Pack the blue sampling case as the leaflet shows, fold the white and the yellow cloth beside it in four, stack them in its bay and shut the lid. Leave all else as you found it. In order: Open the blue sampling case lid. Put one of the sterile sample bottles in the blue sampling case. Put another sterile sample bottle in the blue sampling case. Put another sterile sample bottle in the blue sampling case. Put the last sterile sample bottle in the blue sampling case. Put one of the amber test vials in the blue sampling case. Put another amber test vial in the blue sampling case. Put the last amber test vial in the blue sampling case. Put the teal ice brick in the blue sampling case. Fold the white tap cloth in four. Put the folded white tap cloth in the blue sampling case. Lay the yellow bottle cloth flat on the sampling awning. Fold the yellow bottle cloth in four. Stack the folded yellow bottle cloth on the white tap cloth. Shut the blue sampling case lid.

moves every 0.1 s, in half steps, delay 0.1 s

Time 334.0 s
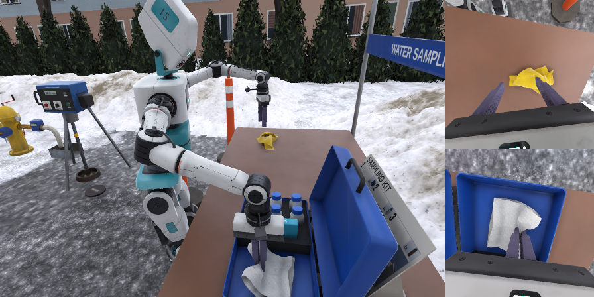C524 R521663386502600500402502521005e451574410 L554635616500600500491500600087e490558654

hold
hold
hold
R495500503500500500540
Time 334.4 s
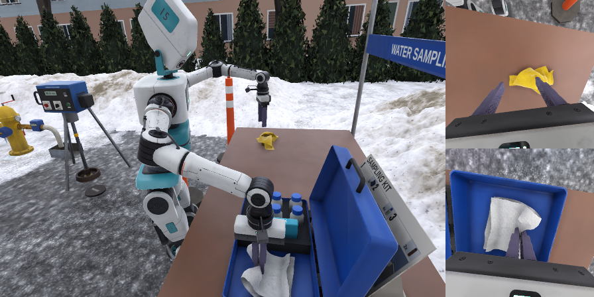C524 R520664386500600500402500521005e453575411 L554635616500600500491500600087e490558654

R488500504500500500540
R487500505500500500540
R488500504499500498540
R495500503500500500533
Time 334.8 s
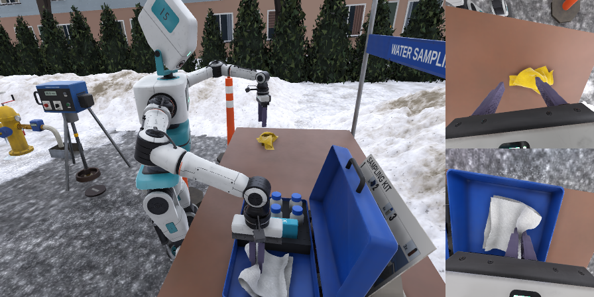C524 R518664386500600500402500521017e451574410 L554635616500600500491500600087e490558654

hold
R500500500500500500500
hold
hold
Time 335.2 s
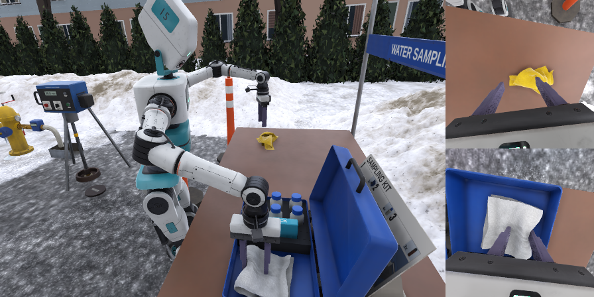C524 R518664387500600500402500521050e450574410 L555635616500600500491500600087e490558654

hold
R500480500
R502458499
R502446499500498500500
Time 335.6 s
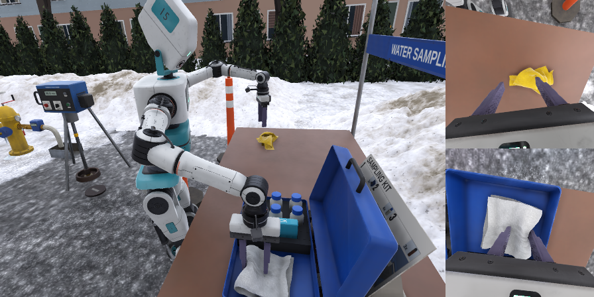C524 R517664387500600500402500521050e449574410 L555635616500600500491500600087e490558654

R504444500
R506448499
R506456499
R504474498
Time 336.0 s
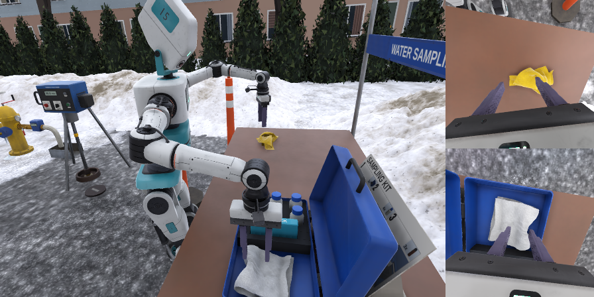C524 R518651386500600500402500520050e448573410 L554635616500600500491500600087e490558654

hold
hold
hold
R508508498501500502460
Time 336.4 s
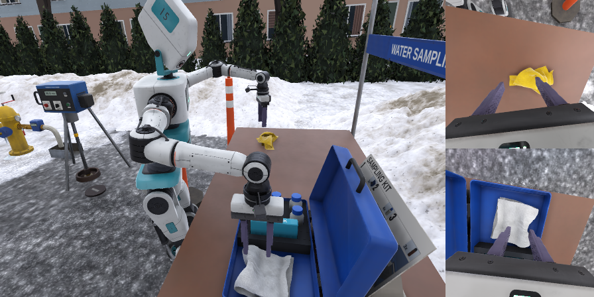C524 R519647386500600500402500520050e448572410 L554635616500600500491500600087e490558654

R516516496501500502460
R521526496501500502460
R521530494499502503500
R521534494499502503463
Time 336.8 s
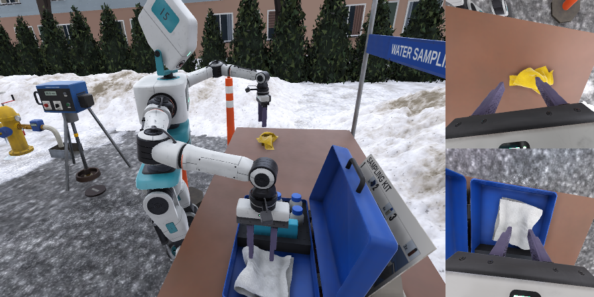C524 R522651385499600501402499520044e452574410 L555635616500600500491500600087e490558654

R520536495501500502500
R516540496501500502500
R512540496
R508540498
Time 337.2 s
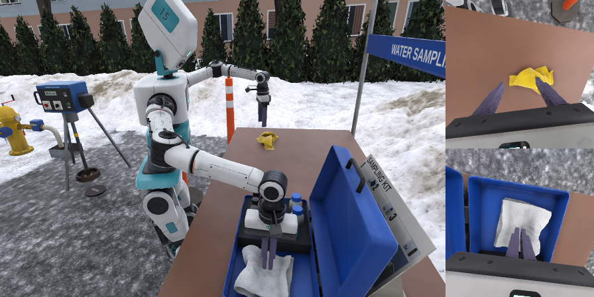C524 R526660384497600501402496521005e460577412 L555635616500600500491500600087e490558654

R504540498
R502534499
R500526500
R500514500
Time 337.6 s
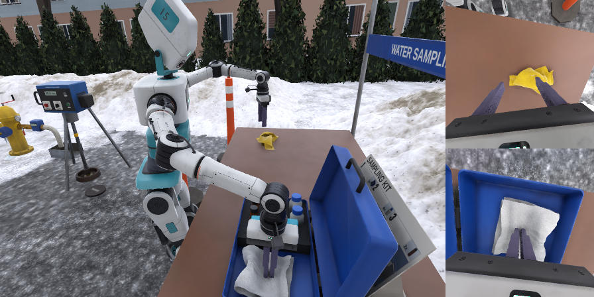C524 R527668384497600501402497521005e463580414 L555635616500600500491500600087e490558654

R500504500500500500497
hold
hold
R500500500500500500509
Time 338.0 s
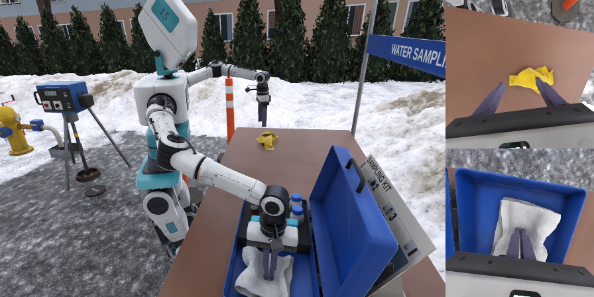C524 R527669384497600501402497521000e464580414 L554635616500600500491500600087e490558654

hold
hold
hold
hold
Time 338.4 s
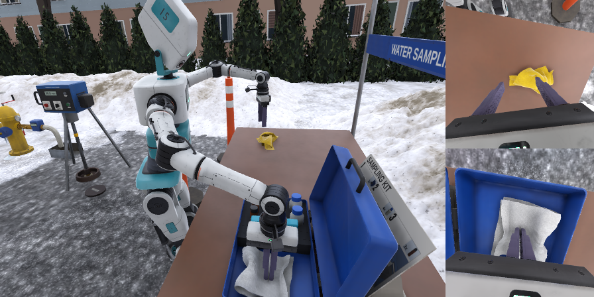C524 R527669384497600501402497521004e464580414 L554635616500600500491500600087e490558654

hold
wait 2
R490500503500498500540
R478500505500498500540
R473500505500500500540
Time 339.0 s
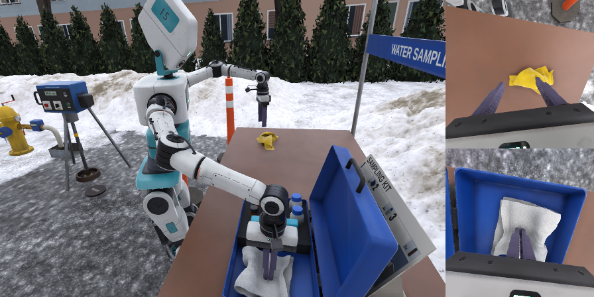C524 R526669384497600501402497521004e463580413 L555635616500600500491500600087e490558654

R474500506500500500540
R474500506501500502540
R476498505501500502540
R484500504500500500528
